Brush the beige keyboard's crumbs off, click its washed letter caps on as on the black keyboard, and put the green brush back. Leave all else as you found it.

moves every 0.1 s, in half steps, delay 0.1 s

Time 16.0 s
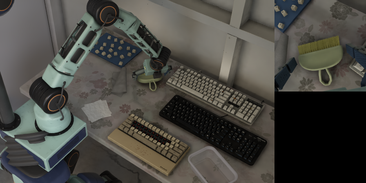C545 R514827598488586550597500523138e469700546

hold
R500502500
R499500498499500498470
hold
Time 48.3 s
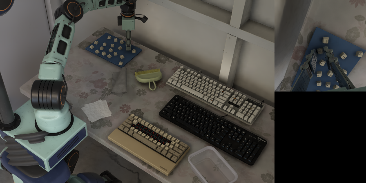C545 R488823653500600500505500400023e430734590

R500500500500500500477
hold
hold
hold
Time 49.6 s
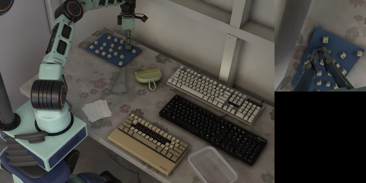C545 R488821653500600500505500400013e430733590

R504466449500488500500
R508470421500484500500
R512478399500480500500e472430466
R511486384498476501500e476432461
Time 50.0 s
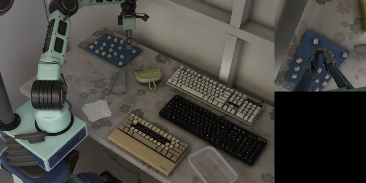C545 R490815642500600501513501401013e426721585

R512492379497474500500
R512496376497474500500
R512498376497474500500
R514500375497474500500
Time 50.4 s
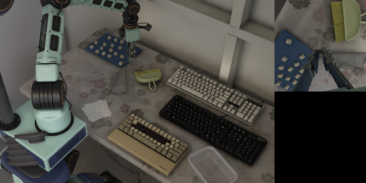C545 R492813615500600501532501405013e422706575

R515500376497474500500e511454452
R513500378498476501500e516458451
R513500378498476501500e520460447
R515500374497474500500e524460445
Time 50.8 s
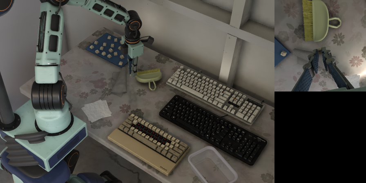C545 R494813588500600501550501413013e425694563

R514500375497474500500e525464444
R514498375498474501500e527468442
R515500376498474501500e528472444
R514504379499476498500e530478450
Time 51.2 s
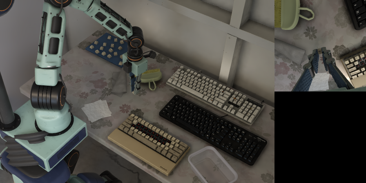C545 R497813560500600501566501425013e431686550

R513510380499480498500
R512516393497484500500
R512518409497486500500
R508516434
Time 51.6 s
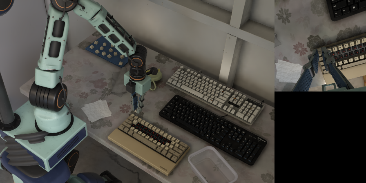C545 R500815534500600501577501436013e439682539

R506510461500496500500
R502506483
hold
hold
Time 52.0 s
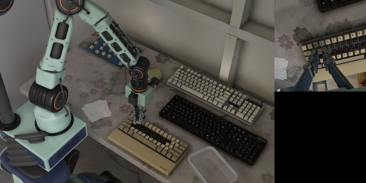C545 R501817524500600501580501440013e443682536

hold
R500502500
R500504500
R500508500
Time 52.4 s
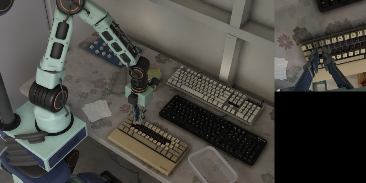C545 R501818524500600500580500439013e443682536

R500512500
R502512499
R502508499499500498510
R500504500500500500508
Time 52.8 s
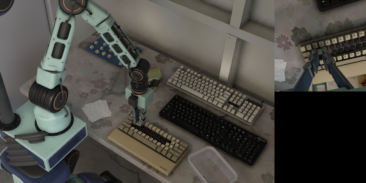C545 R501820524500600500580500439013e445683537

hold
hold
hold
R501496502
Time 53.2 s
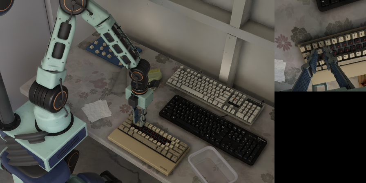C545 R501820524500600500580500439021e446683538

R501492502500500500480
R500492500
hold
R500500500
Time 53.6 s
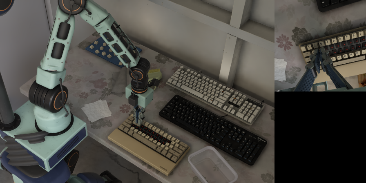C545 R501819524500600500580500439000e445683537

R500502500
R500508500
R500514500
R500518500
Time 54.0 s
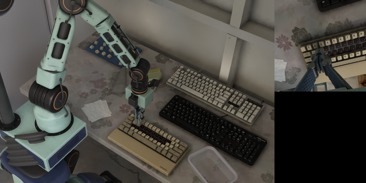C545 R501820524500600500580500439000e445683537

R500518500
R500516500
hold
hold
R500510500
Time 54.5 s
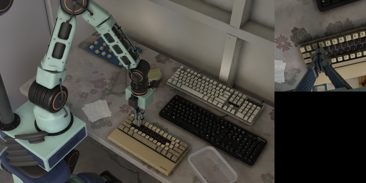C545 R501821524500600501580500439000e447684538

R500500503
R497486512500494500500
R492470529500488500523
R484464555500480500500e452484499
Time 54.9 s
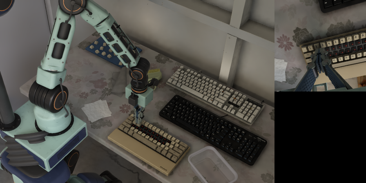C545 R501819526500600500581500442000e445683537

R477470582500470500500
R469480606500462500500
R467490620500456500500
R463496628500452500500
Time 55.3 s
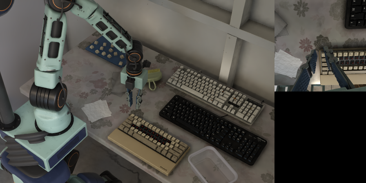C545 R495813546500600500593500463023e435680537

R462498629500452500500
R462500629501452502500e478516541
R463502628503452500500
R464502629503452500500
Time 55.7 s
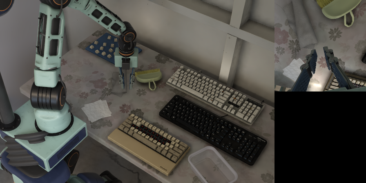C545 R487813574500600499600500499023e429683545

R465500626501454502500
R464500629503452500500
R463500630503452500500e491534552
R464500629503452500500e491538554
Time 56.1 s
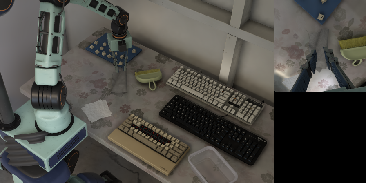C545 R479813602500600499594500535023e427688555

R464502629503454500500
R465510626503456500500
R467518620503462500500
R472526606503470500500
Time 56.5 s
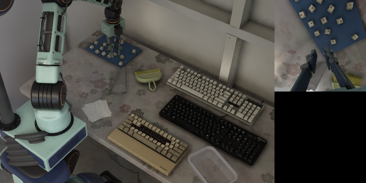C545 R471814631500600499576500565023e426699568

R476530588503478500500
R485526564502486499500
R492520539502492499500
R498510517
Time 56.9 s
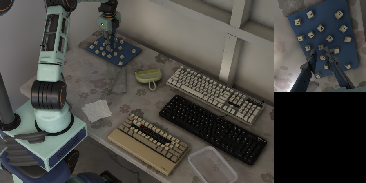C545 R466820648500600499565500576023e427711579

hold
hold
hold
hold
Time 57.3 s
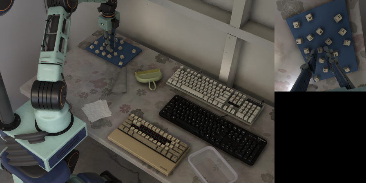C545 R466821649500600500565500576023e427713580

hold
R502502499500504500500
R502506499500506500500
R499510498500506500500
R499512498500506500500
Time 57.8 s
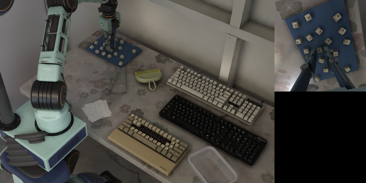C545 R466821649500600500567500574023e427713580

R500510500
R500508500
R500504500e495504504
Re495504504
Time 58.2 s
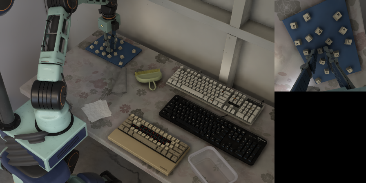C545 R466823649500600500569500573023e427714580

hold
R500500500500500500477
hold
hold
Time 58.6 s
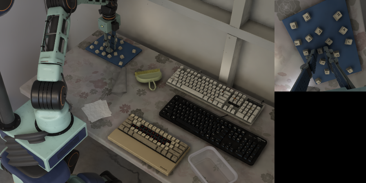C545 R466824649500600500569500573021e427714581

hold
hold
hold
hold
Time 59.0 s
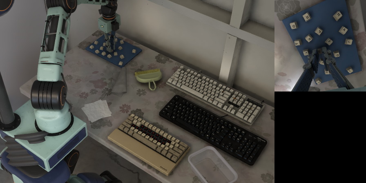C545 R466824649500600500569500573013e427714581

hold
R500494500
R500490500
R502482496
R503476490500504500500
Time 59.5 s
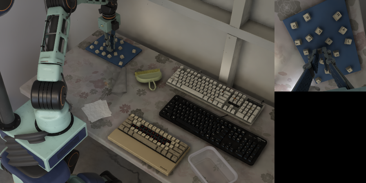C545 R466823649500600500569500573013e427714580

R510468470500510500500
R516466448500518500500
R524470419498528501500
R530478397498536501500
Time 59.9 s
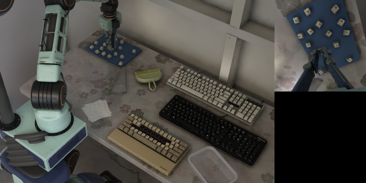C545 R468816642501600501574499567013e426707575

R535488384498540501500e493446448
R536494381498540501500
R536498381497542500500
R539498378497544500500
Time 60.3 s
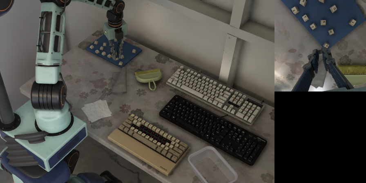C545 R475813618500600501590500543013e426694563

R539500378497544500500
R537500380497542500500e507474460
R538500377497542500500e508476461
R538500377498542501500e513478460
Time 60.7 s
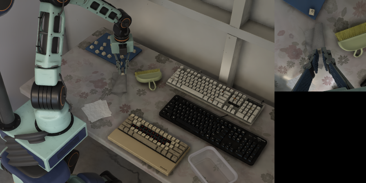C545 R484813591500600501599500511013e427687552

R539500378498542501500
R540500377497544500500
R538500381499542498500
R539502378499542498500
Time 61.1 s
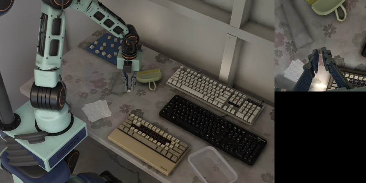C545 R492813564499600501598501478013e431682543

R537506380497540500500
R538510384497536500500e535506494
R534516395497528500500e540510500
R527518412497520500500e543512500
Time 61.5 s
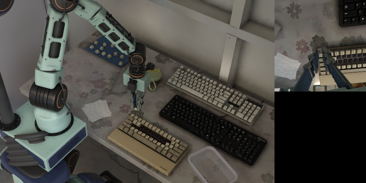C545 R500814537500600501586501449013e438681538

R520516437497514500500e534510499
R513512460500508500500e524508499
R507506482
hold
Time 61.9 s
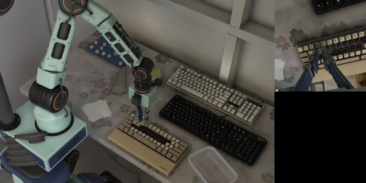C545 R504817522500600501580501440013e446683537

hold
R500502500
R500506500
R501510502
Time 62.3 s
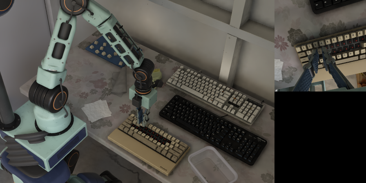C545 R504818521500600500580500440013e447684537

R500510500
R502508499
R500508500500500500510
R500504500500500500507
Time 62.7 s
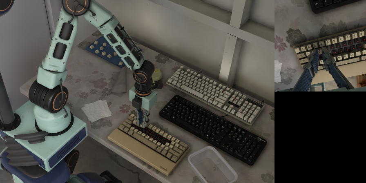C545 R505820521500600500580500440013e448685538

hold
R498502501
hold
R501496502
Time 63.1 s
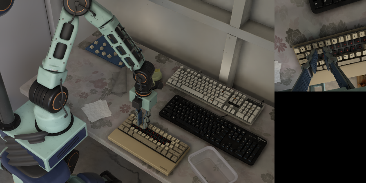C545 R505820521500600500580500440020e449685538

R501492502500500500480
hold
R500498500
hold
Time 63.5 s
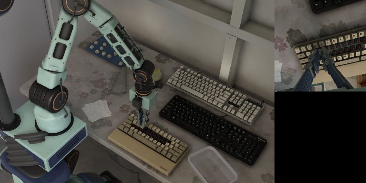C545 R505819522500600500580500440003e448684538

R500500500
R500508500
R500516500
R500518500
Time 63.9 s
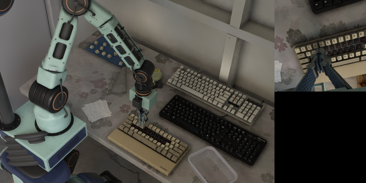C545 R505820522500600500580500440000e448685538

R500518500
R500518500
hold
hold
R500510500
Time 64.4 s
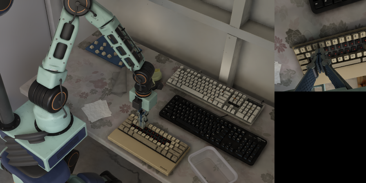C545 R505821522500600501580500440000e450685538

R498502501
R496488511500504500500
R489472526500508500517
R477466550500516500500
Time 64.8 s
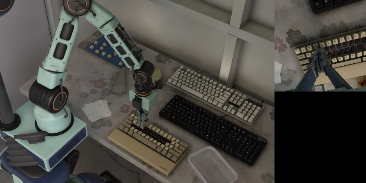C545 R504820523500600500579500439000e448684538

R468468574500524500500e439488516
R460478597498530501500
R452488613498534501500
R450496617500536500500
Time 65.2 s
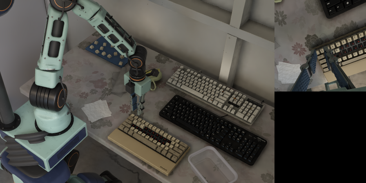C545 R498813538500600500568500426023e435682541

R448500621500538500500e442516546
R452502619500538500500e443524550
R452500619503538500500e446526548
R450500620503538500500
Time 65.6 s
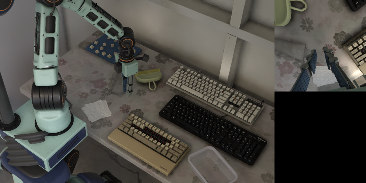C545 R487813564501600499545499411023e422685551

R450500620501538502500
R451502622501538502500
R450502620503536500500e452544546
R450500620503538500500
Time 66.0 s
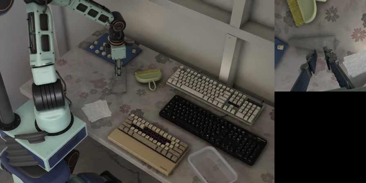C545 R476813591500600499518499402023e410693562

R452500619502538499500
R451500622502538499500
R450502620503538500500e474558542
R451502622503538500500e480562543
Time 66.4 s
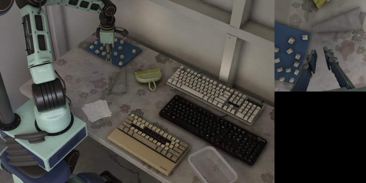C545 R465813618501600499489499401023e401705572

R453502620501536502500e490564543
R453510618503534500500
R454518615503532500500
R460526600503526500500
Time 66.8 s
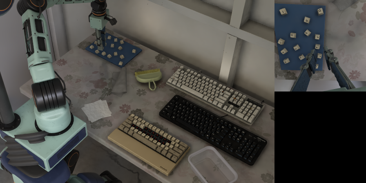C545 R454814644500600499463499407023e398719582

R471530584503518500500
R480526560503512500500
R489518536
R498508517503502500500
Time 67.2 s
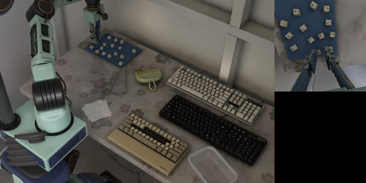C545 R447820663500600499450499414023e402733589

R502502506
hold
hold
hold
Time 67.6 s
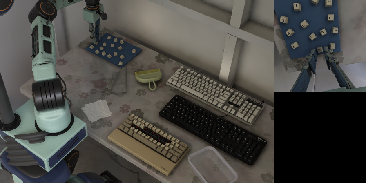C545 R446821665500600500449500414023e404735590

hold
R500502500
R500506500
R500510500
R502512499500498500500
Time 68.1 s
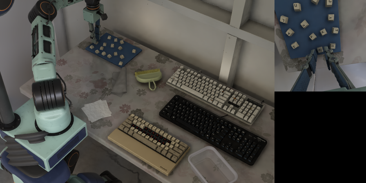C545 R446821665500600500449500414023e404735590

R502512499
R500508500
R500504500
hold
